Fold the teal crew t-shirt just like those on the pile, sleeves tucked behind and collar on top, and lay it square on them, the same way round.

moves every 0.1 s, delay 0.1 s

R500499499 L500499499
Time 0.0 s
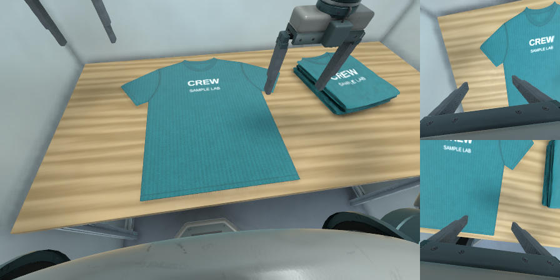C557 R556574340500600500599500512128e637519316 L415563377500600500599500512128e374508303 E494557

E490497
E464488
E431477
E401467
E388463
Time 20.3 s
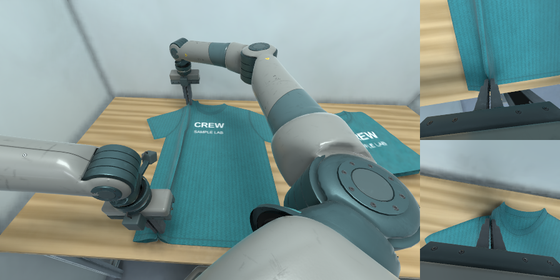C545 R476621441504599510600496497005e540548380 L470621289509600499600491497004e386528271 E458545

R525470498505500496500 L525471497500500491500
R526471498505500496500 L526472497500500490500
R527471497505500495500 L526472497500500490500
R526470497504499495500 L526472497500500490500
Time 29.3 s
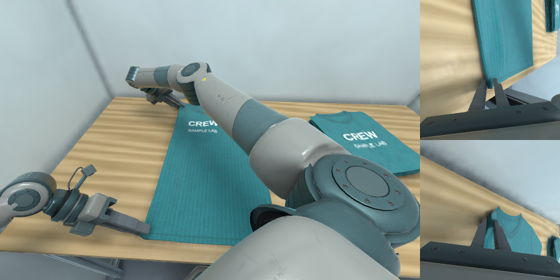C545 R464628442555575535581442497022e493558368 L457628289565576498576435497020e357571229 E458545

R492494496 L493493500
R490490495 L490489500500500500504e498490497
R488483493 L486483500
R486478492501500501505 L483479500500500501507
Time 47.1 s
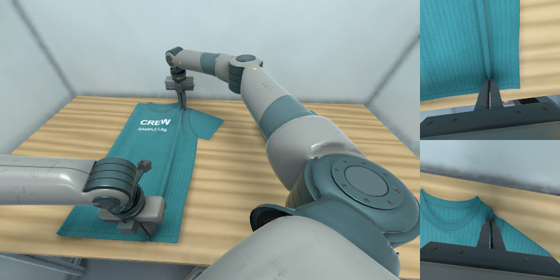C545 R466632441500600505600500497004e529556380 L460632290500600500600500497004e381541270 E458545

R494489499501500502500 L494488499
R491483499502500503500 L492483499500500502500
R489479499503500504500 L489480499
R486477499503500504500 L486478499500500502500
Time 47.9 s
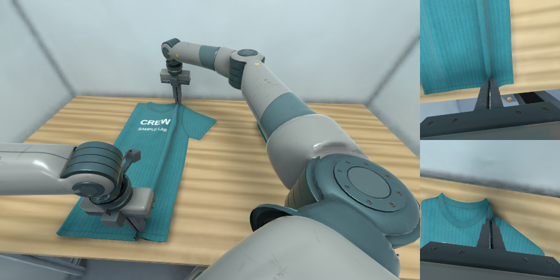C545 R459621441493599509600508497004e530552380 L453621290496600500600504497004e378530263 E458545

R474473500504501509500 L475474500500500503500
R474474501504501509500 L473475499500500503500
R473474501504501509500 L473475500500500503500
R473473501504501509500 L473475500500500503500
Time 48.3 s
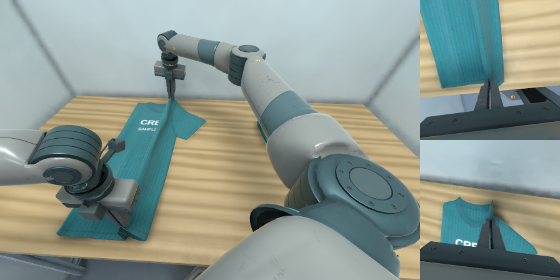C545 R451613441483598513598517496004e529549380 L444613291493600500600507497004e374524256 E458545

R473473500504501508500 L474474500500500503500
R474473500504500508500 L474474499500500503500
R474473500504500508500 L474473500
R474472500503501508500 L474473500500500503500
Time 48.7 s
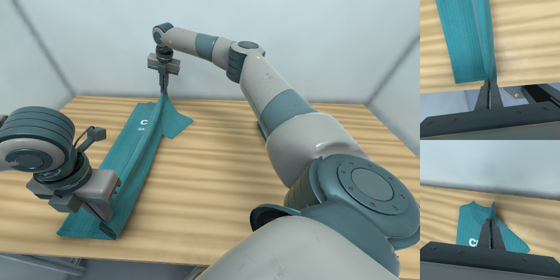C545 R442605442475595517596526496004e528547379 L436605291490600500599510497004e371519249 E458545

R473472500503501508500 L474473500
R473472500503501508500 L474473500500500503500e492483477
R474473500503501508500 L473473500
R474472500504501508500 L473473500500500503500
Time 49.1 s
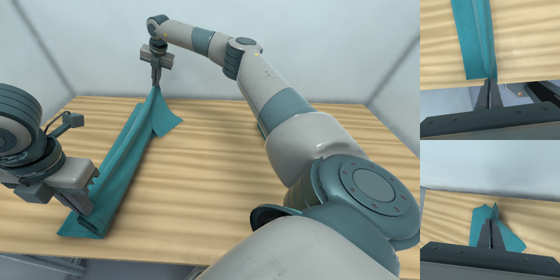C545 R434597442467592520594534497004e524544379 L428596291488599500599512496004e368514242 E458545

R473472501504501508500 L473473500
R473472501503501508500 L473472500500500503500
R473472501503501507500 L474472500
R474473500503501507500 L474473500501500502500
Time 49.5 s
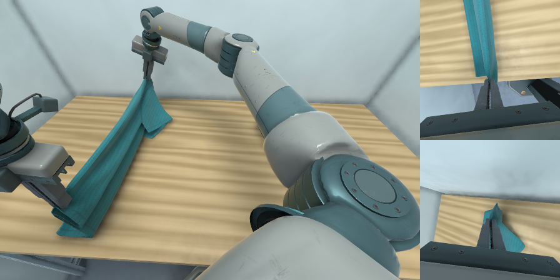C545 R425588443459588524590543497004e521542378 L419588292485599500599515496004e366510235 E458545

R476474500503501507500 L476475500501500502500
R478476500502501506500 L478478499500500502500
R481479500502501506500 L481480500500500502500
R484482500 L484483500
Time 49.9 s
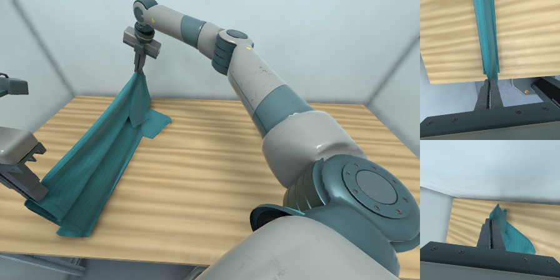C545 R417581444454585526587549497004e516539376 L412580292484599500599516497004e365508230 E458545

R487485499502501504500 L487486500
R490488499 L490489499500500501500
R493492499 L493492499
R497495499
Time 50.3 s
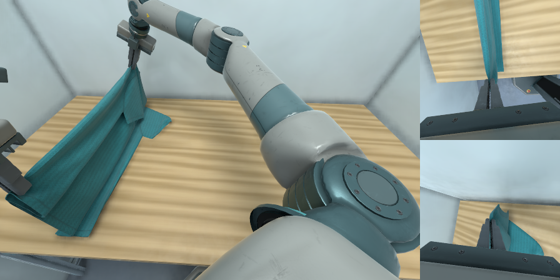C545 R413576444451582528585552497004e514538375 L407576293483598500598517497004e365507227 E458545

R499497499500500501500
hold
hold
hold
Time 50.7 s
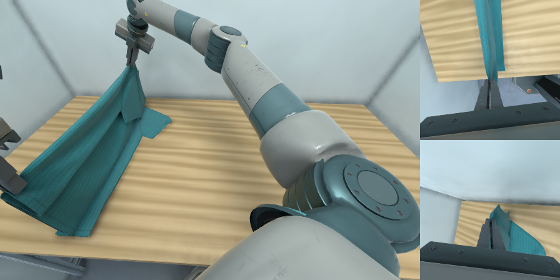C545 R412576444450582528585553497004e513538375 L407575293482598500598518496004e365507227 E458545

L500499498
hold
hold
hold
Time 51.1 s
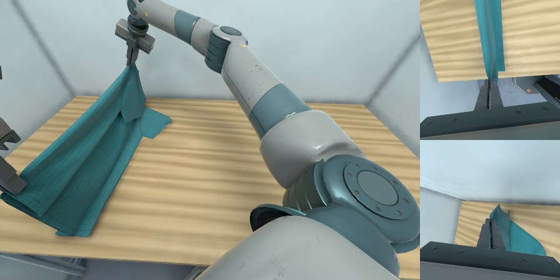C545 R412576444450582528585553497004e513538375 L407575293482598500598518496004e365507227 E458545

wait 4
R502499498 L502500499
R503500498 L503501499
R506502498500500501500 L506502498500500501500
R508503498 L508504498
R511505498500500502500 L511506498500500502500
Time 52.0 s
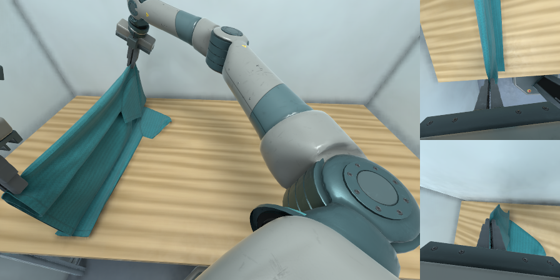C545 R413577444450582528585553497004e516539376 L408576293482598500598518496004e365507228 E458545

R514507498 L514508498500500502500
R518510498 L518511498500500504500
R521512497 L521513498500500505500
R524515497 L523516497500500506500
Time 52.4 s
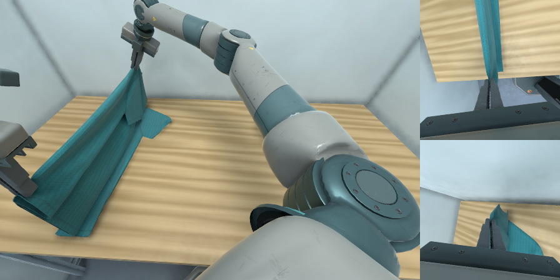C545 R417579444449581528584554497004e523541378 L412579292479598500598521496004e368506233 E458545

R525518497 L524518497501500506500e516496527
R525520497 L524521496501500506500
R524521497500500501500 L523522497501500506500
R523523496 L523524497500500505500
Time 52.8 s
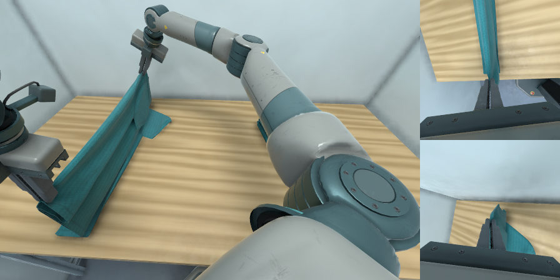C545 R425585443448581528584554497004e533545380 L419585292472596501596528497004e373504242 E458545

R522524497500500501500 L522524497500500505500
R521524497501500502500 L521525497500500505500
R520525497 L520525497500500506500
R520525497500500502500 L520526497500500506500
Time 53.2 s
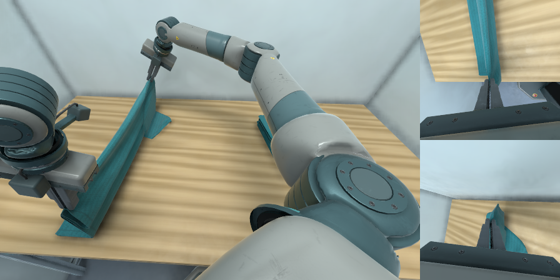C545 R432594443447580528583556497004e542550381 L426593292466594501594534497004e379506252 E458545

R520525497500500502500 L520525497500500506500
R520524497500500502500 L520525497501500505500
R520524497500500503500 L520525497501500505500
R520523497 L520524497501500505500
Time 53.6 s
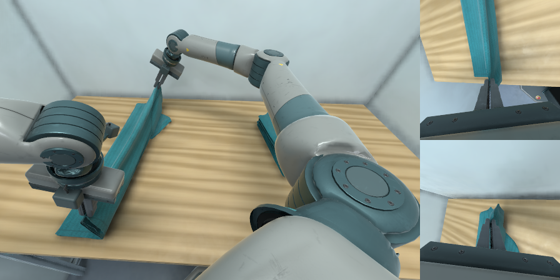C545 R438602442446579528582557497004e550555380 L432601291460592501592540497004e387509263 E458545

R521523497500500503500 L520524497500500506500
R520522497500500503500 L521523497500500506500
R521522497500500503500e521511497 L521523497500500506500
R522520497e522508496 L522522497500500505500
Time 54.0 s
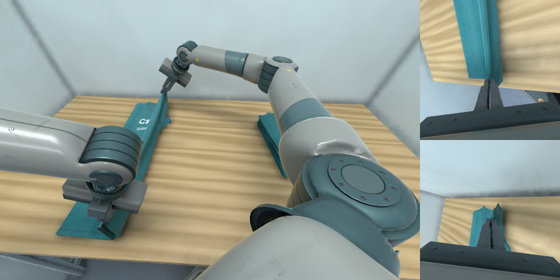C545 R445610442443577528580560497004e558559380 L439609291454589501589546497004e397513274 E458545

R523520497500500502500 L523521497500500505500
R525519497 L524520496500500505500
R526519497500500502500 L526519497501501505500
R528518497 L527519497501500505500
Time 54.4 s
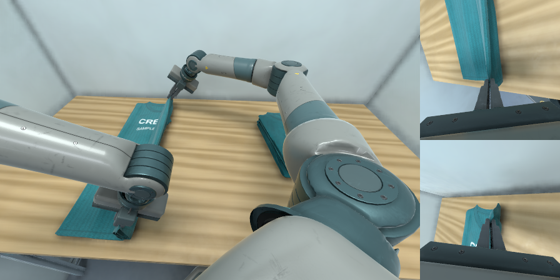C545 R452616441441576528579562497004e566561378 L446616290449586501586551497004e409518283 E458545

R527518497 L527519497501500504500
R525517497500499501500 L525518497500500504500
R522516497 L522517497500500504500
R519514497500500501500 L519515497
